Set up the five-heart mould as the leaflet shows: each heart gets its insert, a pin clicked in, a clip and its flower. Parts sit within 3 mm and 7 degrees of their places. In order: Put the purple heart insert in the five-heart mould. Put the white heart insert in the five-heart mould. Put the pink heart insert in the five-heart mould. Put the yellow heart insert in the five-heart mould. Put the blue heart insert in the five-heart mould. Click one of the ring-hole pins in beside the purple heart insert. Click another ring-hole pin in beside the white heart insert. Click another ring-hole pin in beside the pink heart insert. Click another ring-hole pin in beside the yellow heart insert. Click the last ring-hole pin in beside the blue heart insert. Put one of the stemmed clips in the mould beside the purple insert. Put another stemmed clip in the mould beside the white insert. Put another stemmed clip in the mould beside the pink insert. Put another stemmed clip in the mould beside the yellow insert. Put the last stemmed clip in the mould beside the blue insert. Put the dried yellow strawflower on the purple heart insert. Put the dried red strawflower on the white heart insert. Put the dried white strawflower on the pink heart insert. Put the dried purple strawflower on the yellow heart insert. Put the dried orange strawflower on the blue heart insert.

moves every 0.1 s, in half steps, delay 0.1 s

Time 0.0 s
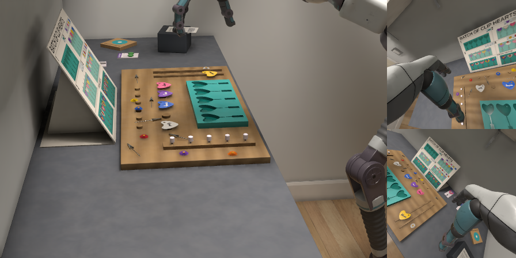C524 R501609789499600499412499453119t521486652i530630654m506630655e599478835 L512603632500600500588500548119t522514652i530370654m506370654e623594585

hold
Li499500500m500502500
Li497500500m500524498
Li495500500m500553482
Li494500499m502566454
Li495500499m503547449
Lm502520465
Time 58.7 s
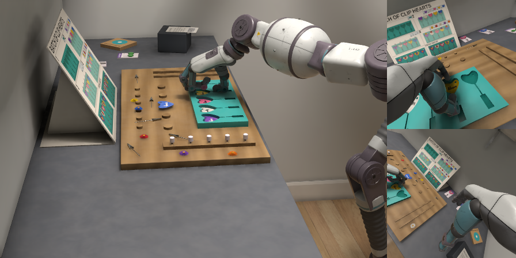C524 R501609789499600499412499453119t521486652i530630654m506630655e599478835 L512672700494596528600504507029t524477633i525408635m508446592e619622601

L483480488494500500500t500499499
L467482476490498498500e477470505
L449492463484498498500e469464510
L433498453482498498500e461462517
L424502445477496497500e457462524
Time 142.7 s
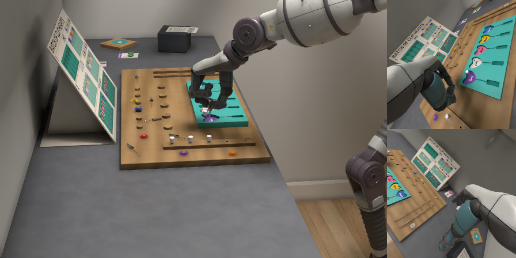C524 R501609789500600500412499453119t521486652i530630654m506630655e599478835 L510658640488599492583506444000t524455633i527431635m509445585e627560580

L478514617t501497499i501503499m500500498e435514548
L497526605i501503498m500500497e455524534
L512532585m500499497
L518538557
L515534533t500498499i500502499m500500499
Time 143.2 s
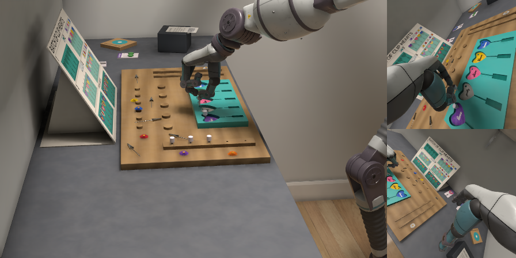C524 R501609790500600499412499453119t521486652i530630654m506630655e599478835 L508664668487599492583506444000t524455633i528431635m509445581e615567589

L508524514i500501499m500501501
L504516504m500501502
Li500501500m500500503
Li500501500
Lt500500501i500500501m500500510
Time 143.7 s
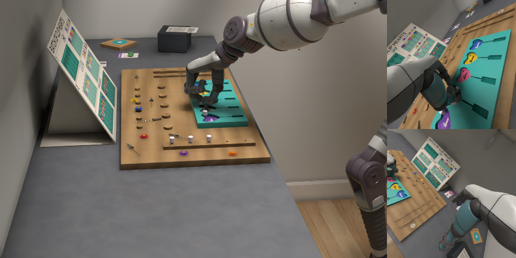C524 R501609789499600499412499453119t521486652i530630654m506630655e599478835 L509669670487599492583507444000t524453632i528432634m509445583e614570589

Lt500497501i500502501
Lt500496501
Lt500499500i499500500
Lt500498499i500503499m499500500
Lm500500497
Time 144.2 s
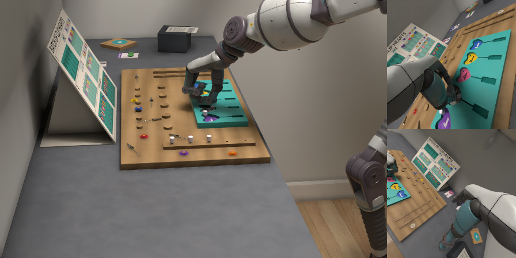C524 R501609789499600499412499453119t521486652i530630654m506630655e599478835 L509669670487599492583507444000t524451634i527433636m509445592e615570589

Lt501497498i501504498m500501496
L500494494t500498499i500502499m500500497
L499482482503500497500t500504500i499495500m500500501
L498470463507500496500t500511502i499488500m500500503
L496460440509500495500t500513501i498486500m500500503
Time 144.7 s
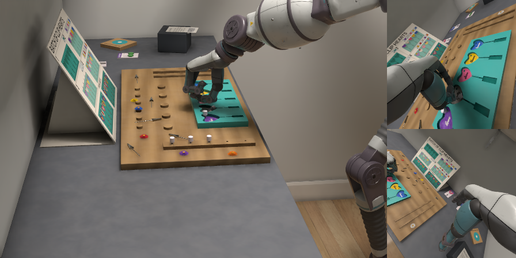C524 R501609789499600499412499453119t521486652i530630654m506630655e599478835 L509666668488599494583507444000t524453633i527432635m509446590e616566587

L494452426510502493500m500500502
L494448426512502492500t500504499
L496452438510500493500
L497452456506500495500e526498481
L498460477504500496500e517490489
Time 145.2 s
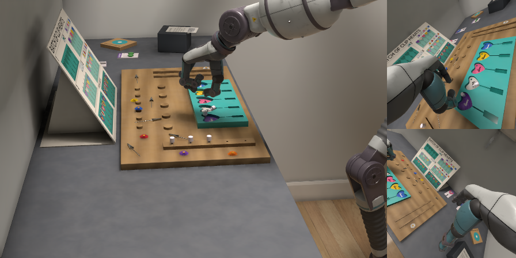C524 R501609789499600499412499453119t521486652i530630654m506630655e599478835 L508654650493600503583507445011t524464633i526420635m509446593e626561581

L499478493
hold
hold
hold
L500500500501492499500
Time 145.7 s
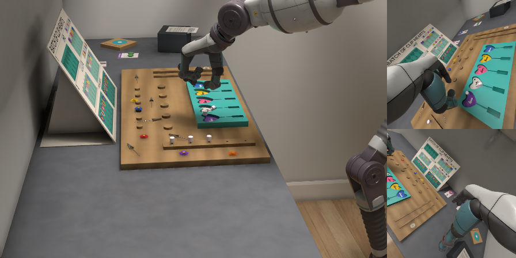C524 R501609790499600499412499453119t521486652i530630654m506630655e599478835 L508650649494600504583507445011t524464633i526420635m509446593e626560580

L501500501506480497500
L503500503507468496500
L505500506509460495500e500478503
L505498509513454496500e512520489
L507502507514450498500e526566475
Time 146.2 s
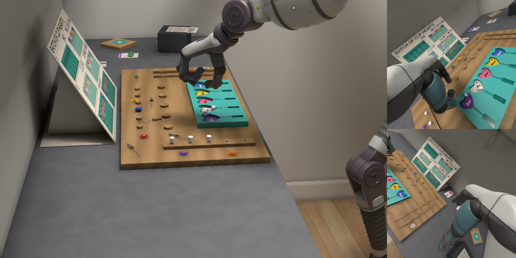C524 R501609789499600499412499453119t521486652i530630654m506630655e599478835 L509649650496600508593507465011t524464633i526420635m509446593e626555581

L507502504514446498500e529586475
L507500502516440499500e519576485
L508502506517434503500
L512502510517430506500
L512500513518426508500e496552507
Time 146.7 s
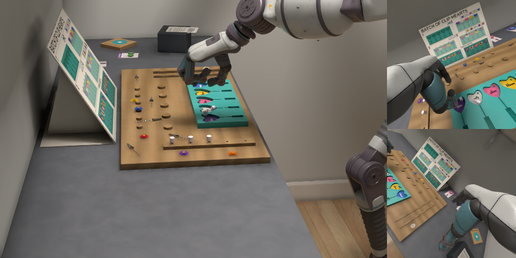C524 R501609789499600499412499453119t521486652i530630654m506630655e599478835 L511650652488597521597507525011t524464633i526420635m509446593e632577576

L514506512517426509500e483550516
L512512513514426512500e472558526
L514528515512426513500e462566536
L512536516511426517500e453570547
L512542516507432516500e450572555
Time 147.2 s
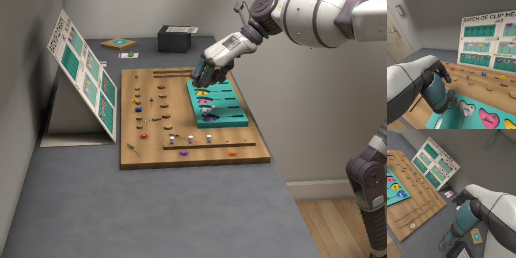C524 R501609789499600499412499453119t521486652i530630654m506630655e599478835 L513653655461590519557507582011t524464633i526419635m509446593e625593583

L511540517504442513500e453564555
L508534512501456510500e462550547
L505524509500470506500e475534535
L504512504500484503500
L501506501
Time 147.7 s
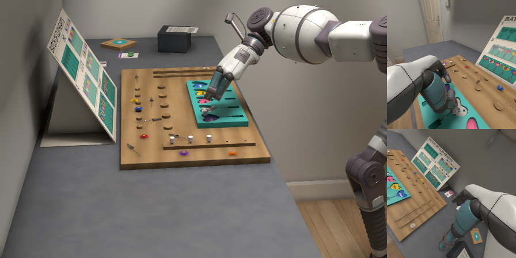C524 R501609789500600499412499453119t521486652i530630654m506630655e599478835 L515660657447585504518507598011t524464633i526419635m509446593e618604593

hold
L500500500499500499500
Lt500499500i500501500
L500500503499504496500
L501500507499508490500
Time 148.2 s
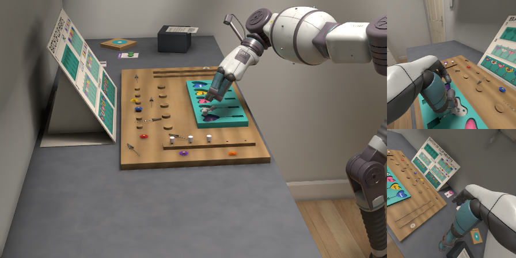C524 R501609789499600499412499453119t521486652i530630654m506630655e599478835 L515661657447585503516507598010t524464633i526420635m509446593e617605594

L503498511495514480500
L504498518492522469500
L505500526488530461500e471456511
L506504530484534457500e463452519
L506510530481532460500e463460524
